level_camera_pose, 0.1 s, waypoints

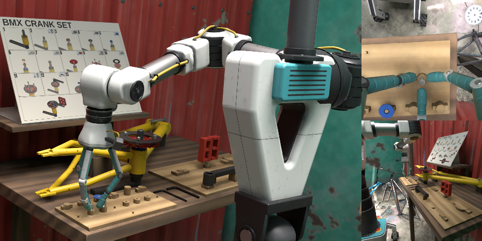R -158 496 1224, 0 100 0, -98 0 -22, 19, tips 0 -16 199, 14 8 199, -14 8 199. Base. Camera 531, 2 22 98, 99 -11 0
R460624556500600500402500478019t500500500i500500500m500500500 B500500500

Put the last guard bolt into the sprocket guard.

R460624556500600500402500479008t500506500i495496500m505496500
